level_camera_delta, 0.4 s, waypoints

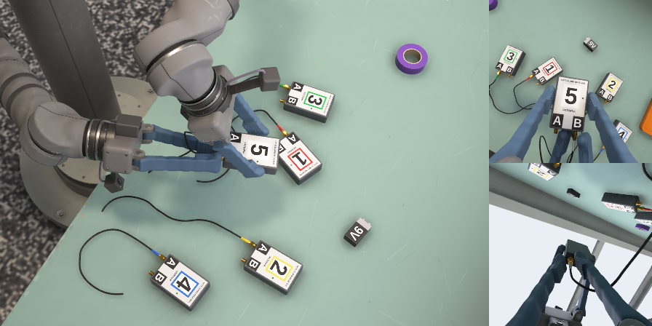R -44 914 453, 99 9 -11, 5 50 87, 16. L 19 907 462, 42 91 -5, -12 0 -99, 53. Camera 1081, 0 90 44, 100 -1 0

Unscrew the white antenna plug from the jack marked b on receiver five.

R499500500500500500484 L500500500500500500490
